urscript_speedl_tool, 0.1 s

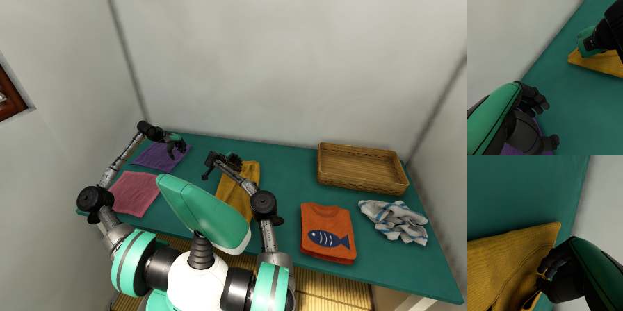R -4 814 902, 77 64 6, -25 22 94, 6, tips 15 38 123, 21 59 125, 4 59 125, -13 59 122, -28 60 109. L -293 688 882, 1 100 1, -61 1 -79, 44, tips 15 -17 125, 21 -76 125, 4 -76 125, -13 -76 121, -28 -79 109. Base. Camera 1651, -2 62 78, 100 4 0

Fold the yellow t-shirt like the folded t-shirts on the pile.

speedl(in_tool([0.000, 0.000, 0.000, 0.00, 0.00, 0.00]), a=5) # right
rq_move(214) # right
set_thumb([-0.003, 0.010, -0.001]) # right
set_index([0.000, 0.000, 0.000]) # right
set_middle([0.000, 0.000, 0.000]) # right
set_ring([0.000, 0.000, 0.000]) # right
set_little([0.000, 0.000, 0.000]) # right
speedl(in_tool([0.000, 0.000, 0.000, 0.00, 0.00, 0.00]), a=5) # left
rq_move(137) # left
set_thumb([0.000, 0.000, 0.000]) # left
set_index([0.000, 0.000, 0.000]) # left
set_middle([0.000, 0.000, 0.000]) # left
set_ring([0.000, 0.000, 0.000]) # left
set_little([0.000, 0.000, 0.000]) # left
set_base([0.000, 0.000, 0.00])
